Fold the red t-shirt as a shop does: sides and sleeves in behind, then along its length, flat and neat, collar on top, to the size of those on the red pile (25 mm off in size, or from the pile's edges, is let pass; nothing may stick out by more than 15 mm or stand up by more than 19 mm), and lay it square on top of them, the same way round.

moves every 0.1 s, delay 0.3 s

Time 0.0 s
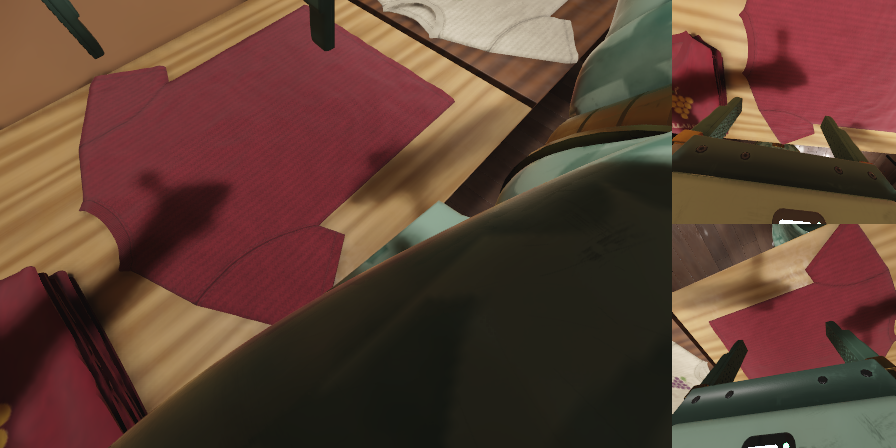C569 R504533308500600500422500437110e565507336 L429538293500600500578500563110e396492229 E461568

hold
E508499
E528496
E558493
E591488
R500500499 E620485
L500499499 E643481
L500499499 E657480
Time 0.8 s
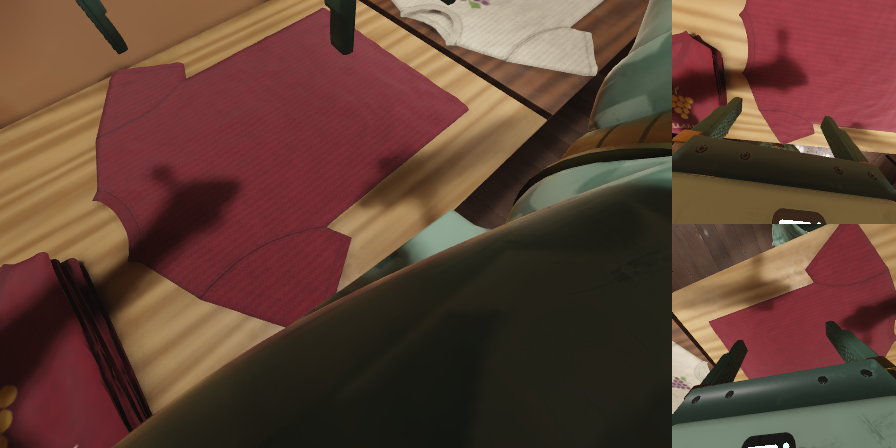C568 R511534307500600500417500445110e575507329 L435538298500600500583500556110e396492238 E466567

E661479
E656480
E640482
E616485
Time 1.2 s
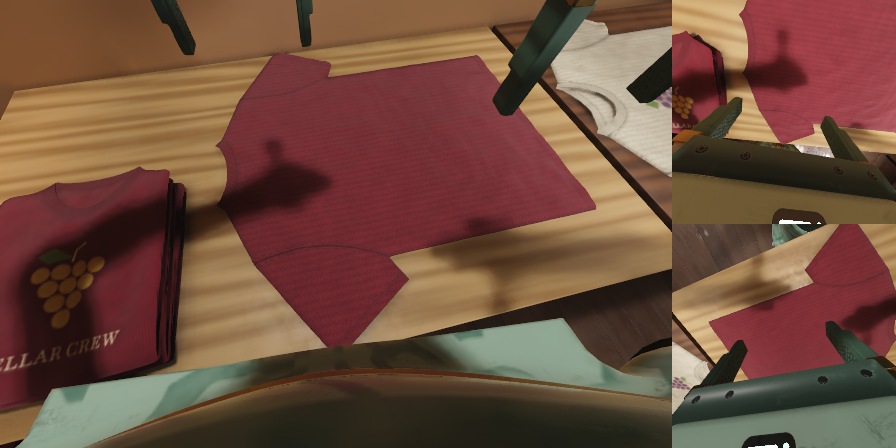C564 R549535286500600500400500496110e615509272 L479539318500600500600500504110e415493287 E498563

R500499499 E584489
E549493
hold
hold
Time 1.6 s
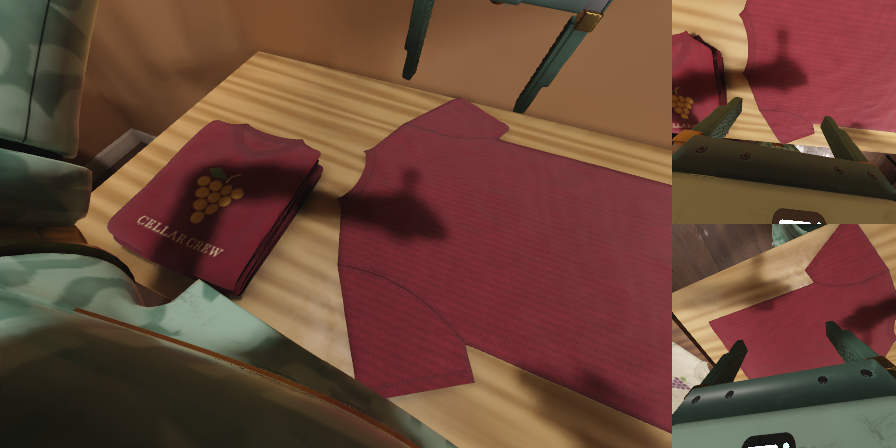C559 R572537242500600500416500555110e617511193 L534541310500600499584500445110e463495321 E533559

hold
hold
hold
hold
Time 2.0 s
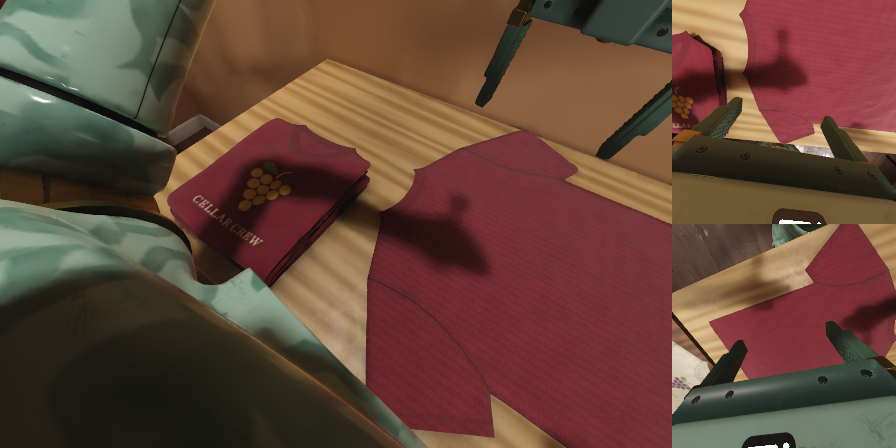C558 R573537229500600500427500568110e610511173 L547542301500600499573500432110e480496325 E543557

hold
B498497501
B495493501
B491487502
B487482503
B483477504
B480473505
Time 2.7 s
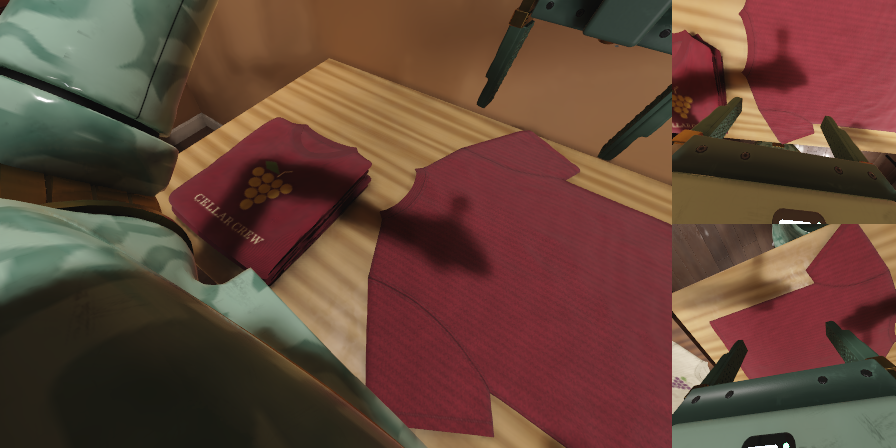C558 R573537228500600500427500568110e610511172 L548542301500600499573500432110e480495324 E543557

B478469506
B476466506
B473463506
B471460507
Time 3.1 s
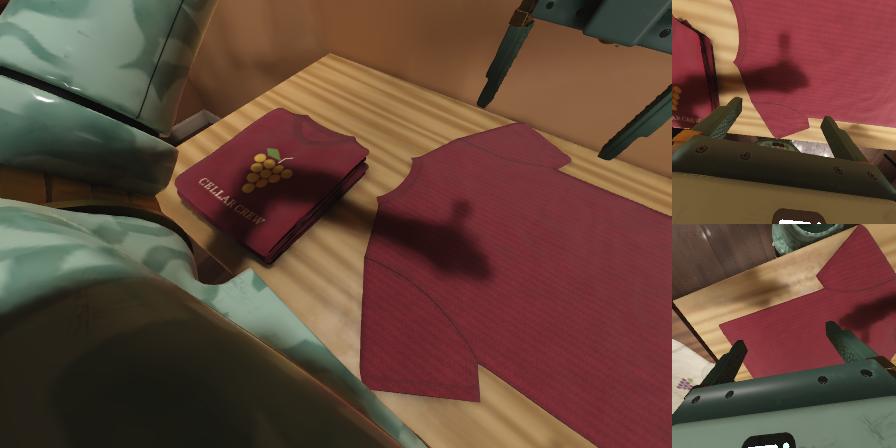C558 R573537229500600500427500568110e610511172 L548542301500600499573500432110e480496324 E543557

B469458508
B468456508
B468455508
B468455508
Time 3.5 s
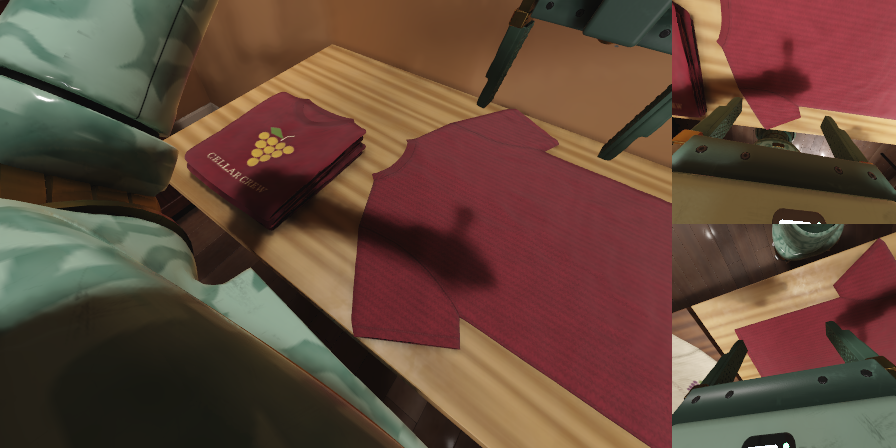C558 R573537229500600500427500568110e610511172 L547542301500600499573500432110e480496325 E543557

B468456508
B469457507
B471459507
B472460507
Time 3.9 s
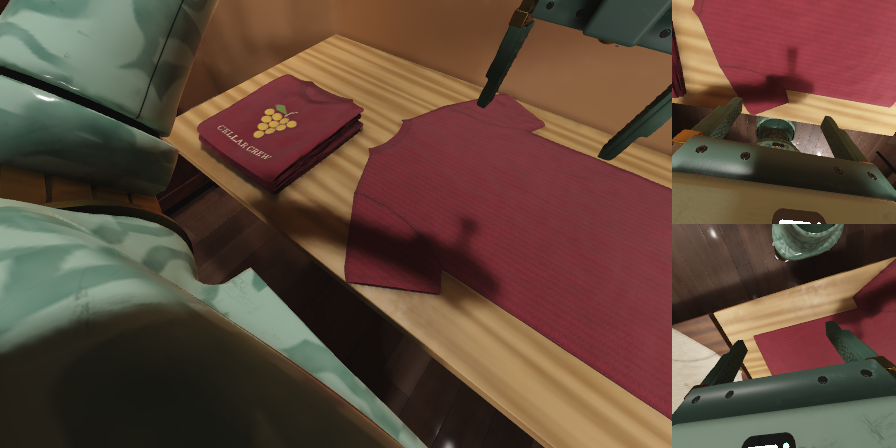C558 R573537229500600500427500568110e610511172 L547542301500600499573500432110e480496325 E543557

B474463507
B476467506
B479471505
B482475504
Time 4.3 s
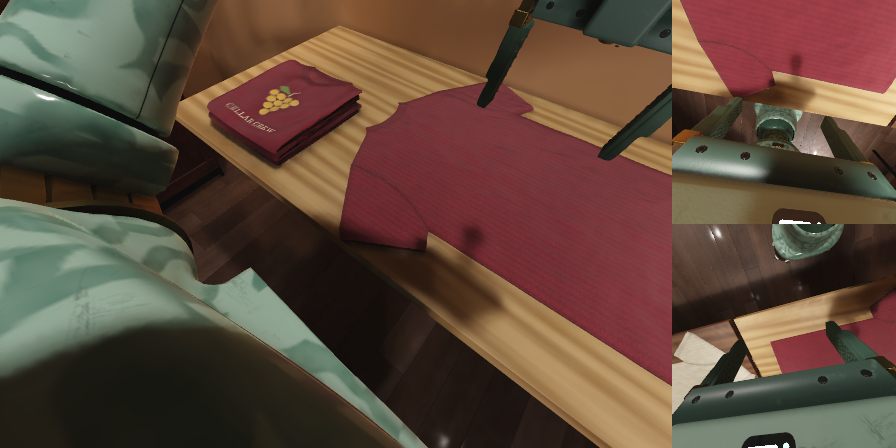C558 R573537229500600500427500568110e610511172 L547542301500600500573500432110e480496325 E543557

B485479504
B488484503
B492489502
B496495501
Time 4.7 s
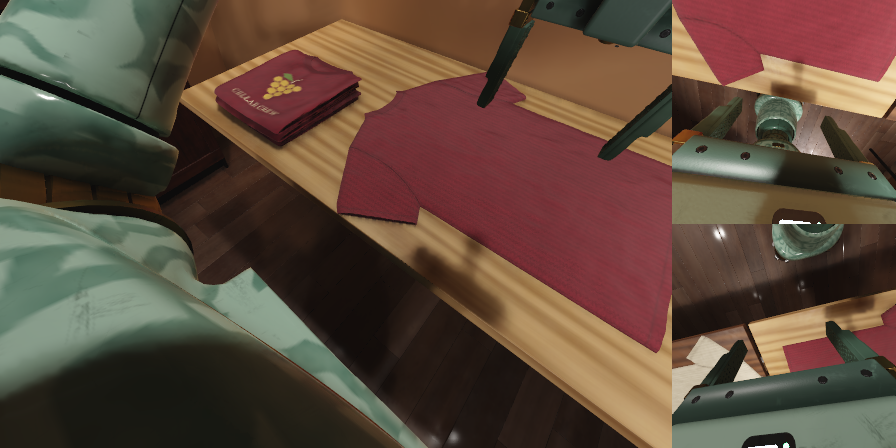C558 R573537229500600500427500568110e610511172 L548542301500600500573500432110e480496325 E543557

hold
hold
hold
hold
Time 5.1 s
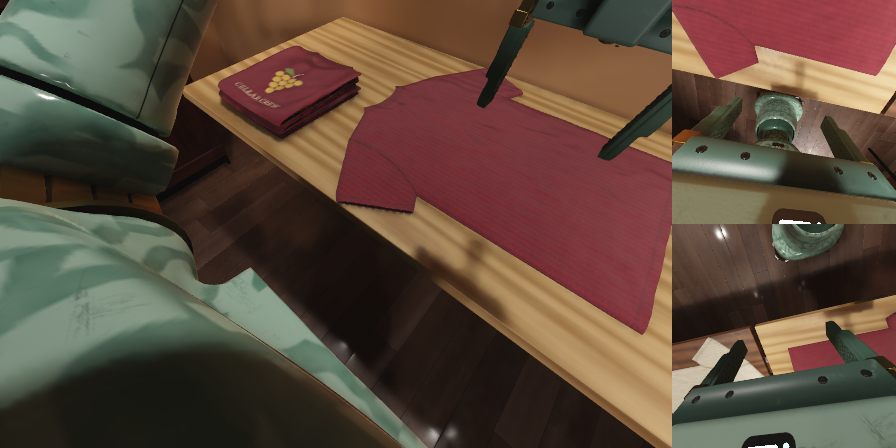C558 R573537229500600501427500568110e610511173 L548542301500600500573500432110e480496325 E543557

E497499
E480490
E449475
E414457
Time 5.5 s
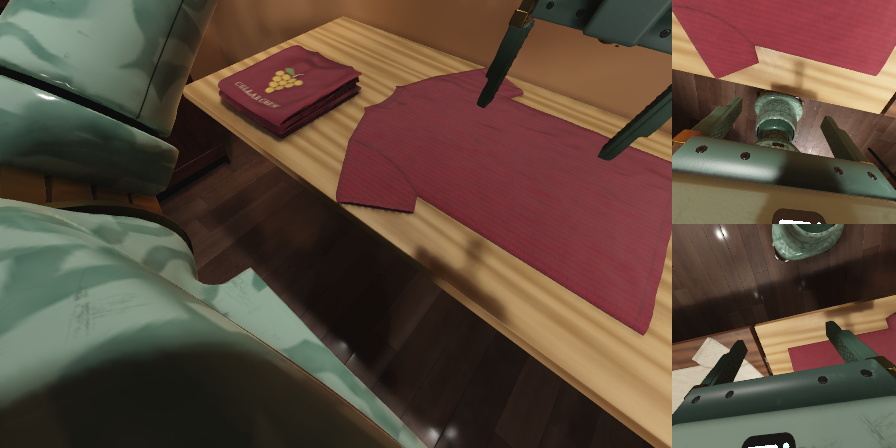C558 R573537229500600500427500568110e610511172 L547542301500600500573500432110e480496325 E543557

E387443
E376437
E383440
E407453
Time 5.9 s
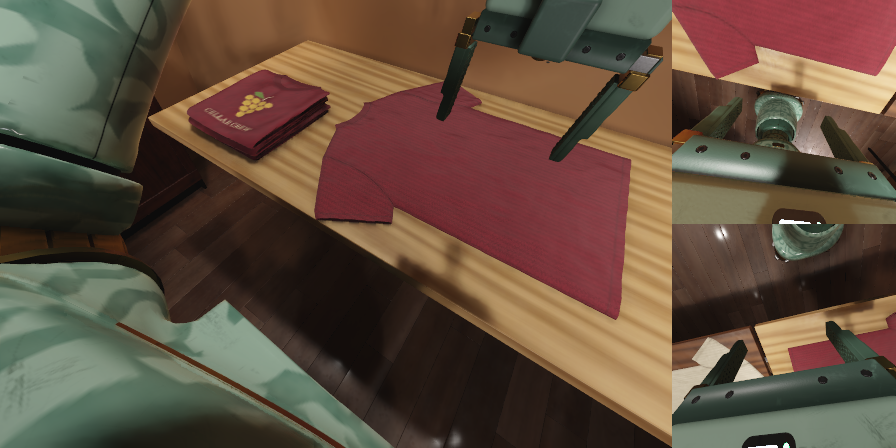C553 R572539240500600500417500556110e617513190 L535544308500600499583500444110e464497320 E534553

E443471
hold
hold
hold
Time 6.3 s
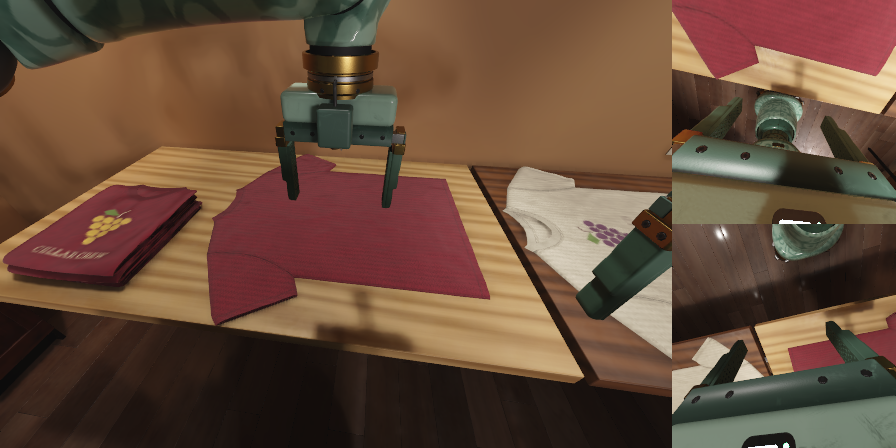C539 R556546272500600500401500510110e619519249 L492550314500600500599500490110e424504292 E506538

hold
hold
hold
R500510509500507500495 L491509498500507500495
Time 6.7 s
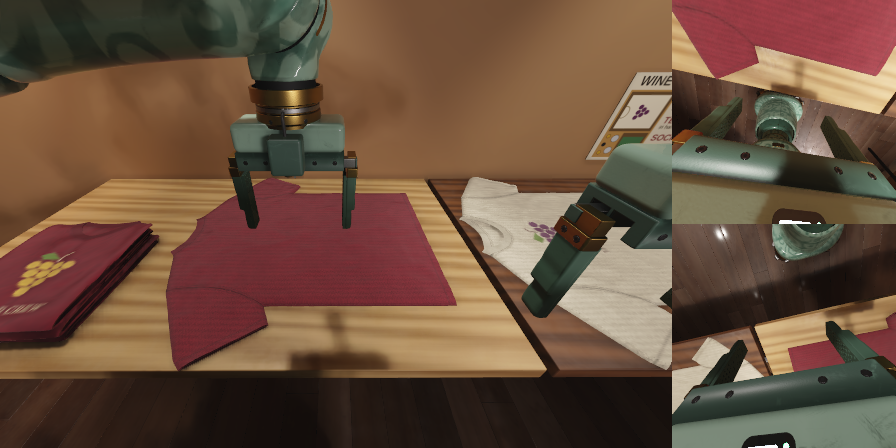C536 R551547278500600500400500501110e616521261 L483551313500600500600500500110e418505285 E500536

R501520519500514500489 L482518498500515500489
R501525524500518500500 L477523498500518500500
R501524524500518500495 L477522498500518500495
R501524523501518500500 L478521497500518500500
R501524523501518500495 L478522497500518500495
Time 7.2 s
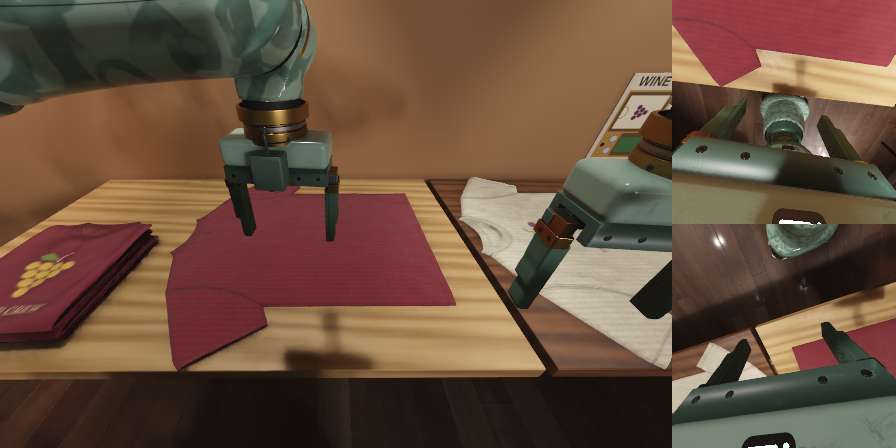C536 R552552283500600500401500514099e616523262 L478556313500600500599500486099e413508285 E500536

R501524524500518500500 L478523497500518500500
R501524524500518500494 L478523497500518501494
R501524523501518500500 L478522498500518501500
R501524523501517499495 L478522498500517500495
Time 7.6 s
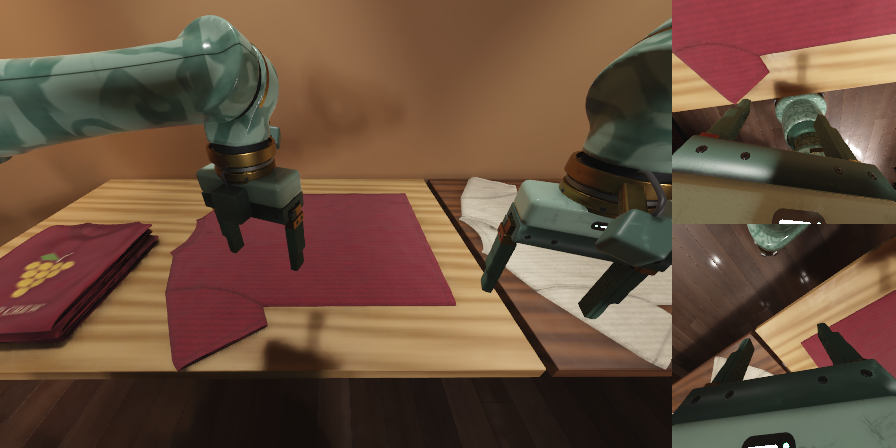C536 R552563293500600500408500539089e616529265 L469566312501600500592499461089e403518286 E500536

R501524524501517499500 L478522497500517500500
R500523524501518500495 L478522497500518500495
R501524523500518500500 L478522497500518500500e482527492
R502524523500518500494 L478522497500518500494
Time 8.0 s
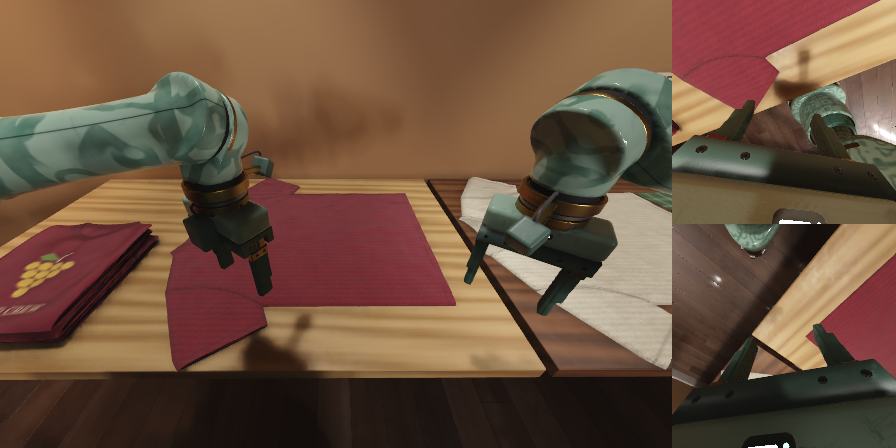C536 R553573303500600500421500562078e615535268 L460576311500600500579500439078e394528285 E500536

R501525523501518500500 L478522498500518500500
R501524523501517500495 L478522498500518501495
R501523524501517500500 L478522497500518501500
R501524524501518500495 L478522497500518500495
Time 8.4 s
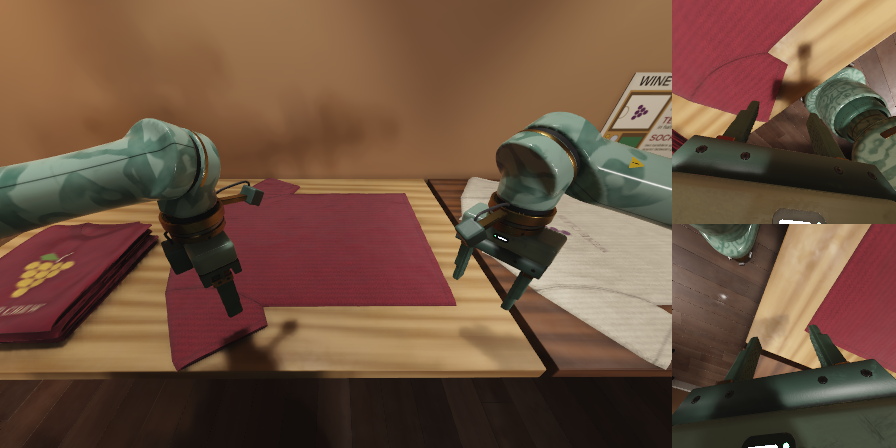C536 R553583314500600499440501580067e612541272 L451585310501600500560500420067e386539281 E500536

R501524523501518500500 L478522497500517500500
R501524524501518500494 L478522497500517500494
R501523524501518500500 L479522498500518500500
R501524524501517500495 L478523498500518500495
